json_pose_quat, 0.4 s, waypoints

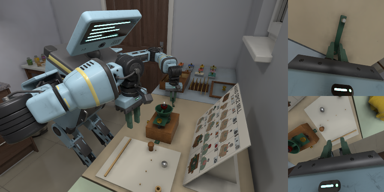R 468 -237 216, 0 0 -100, -24 -97 0, 29. L 474 325 15, 0 0 -100, -94 -33 0, 13. Base. Camera 704 -645 577, -37 80 -48, 91 41 -3
{"right": {"position": [0.468, -0.237, 0.216], "rotation": [0.001, -0.993, 0.119, -0.002], "gripper": 0.029}, "left": {"position": [0.474, 0.325, 0.015], "rotation": [0.000, 0.815, -0.579, 0.001], "gripper": 0.013}, "base": [0.000, 0.000, 0.000]}

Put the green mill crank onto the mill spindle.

{"right": {"position": [0.466, -0.252, 0.182], "rotation": [0.000, -0.992, 0.127, -0.001]}, "left": {"position": [0.475, 0.326, 0.014], "gripper": 0.000}}
